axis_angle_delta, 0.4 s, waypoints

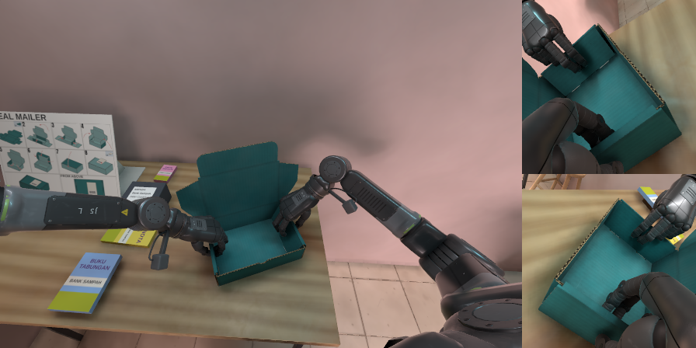R 395 -249 45, 0 0 -100, 2 100 0, 23, tips 15 40 123, 23 78 125, 6 78 125, -10 40 63, -21 39 57. L 402 -7 44, 1 0 -100, 4 100 0, 4, tips 15 -39 124, 24 -59 125, 6 -59 124, -10 -44 56, -22 -42 51. Base. Camera 75 -29 613, 69 -25 -68, -34 -94 0

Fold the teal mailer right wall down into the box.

right position: 0.0 -0.3 -0.9; rotation: -0.49 0.77 -0.41 0.3; gripper: 0.6; thumb: 0.1 0.6 -0.2; index: 0.0 -0.5 -0.1; middle: 0.0 -0.5 -0.1; ring: 0.0 0.2 -0.4; little: 0.0 0.0 -0.3
left position: -0.3 0.1 -0.9; rotation: -0.01 0.98 0.19 0.7; gripper: 0.0; thumb: 0.2 -1.8 -0.7; index: -0.1 0.5 -0.2; middle: 0.0 0.6 -0.2; ring: 0.0 0.0 0.0; little: 0.1 0.0 0.0
base: 0.0 0.0 0.0
